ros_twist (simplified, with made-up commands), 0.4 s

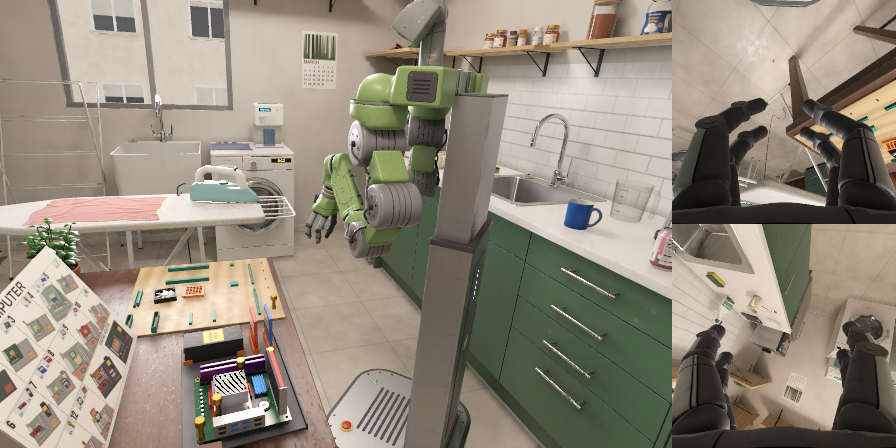R 222 -632 1237, 24 -75 -62, 74 56 -38, 126, tips 18 -74 147, 18 74 147, -18 74 147, -18 -74 147. L 348 11 881, 26 0 -97, 0 100 0, 40, tips 19 28 147, 18 -28 147, -18 -28 147, -18 28 146. Base. Camera -311 1100 1381, 45 -83 -34, -87 -49 4

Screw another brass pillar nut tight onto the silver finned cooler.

right_twist: {linear: {x: 0.000, y: 0.000, z: 0.000}, angular: {x: 0.00, y: 0.00, z: 0.00}}
right_gripper: {position: 0.126}
right_thumb: {thumb_x: 0.000, thumb_y: 0.000, thumb_z: 0.000}
right_index: {index_x: 0.000, index_y: 0.000, index_z: 0.000}
right_middle: {middle_x: 0.000, middle_y: 0.000, middle_z: 0.000}
right_ring: {ring_x: 0.000, ring_y: 0.000, ring_z: 0.000}
left_twist: {linear: {x: 0.000, y: 0.000, z: 0.000}, angular: {x: 0.00, y: 0.00, z: 0.00}}
left_gripper: {position: 0.040}
left_thumb: {thumb_x: 0.000, thumb_y: 0.000, thumb_z: 0.000}
left_index: {index_x: 0.000, index_y: 0.000, index_z: 0.000}
left_middle: {middle_x: 0.000, middle_y: 0.000, middle_z: 0.000}
left_ring: {ring_x: 0.000, ring_y: 0.000, ring_z: 0.000}
cmd_vel: {linear: {x: 0.000, y: 0.000}, angular: {z: -0.154}}
